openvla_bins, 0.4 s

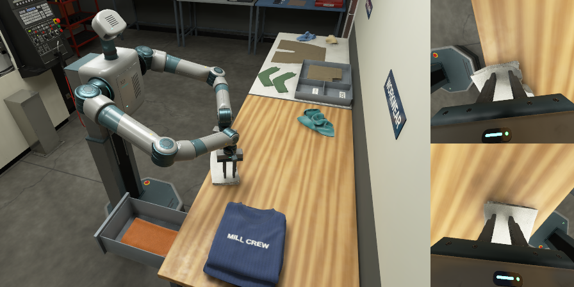R 75 168 1516, 2 77 63, -100 6 -4, 35. L 56 53 1667, 2 78 63, 95 18 -26, 36. Base. Camera 1941, -2 -77 -63

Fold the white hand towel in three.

127 129 129 128 128 128 71 128 128 128 128 128 128 72 128 128 128
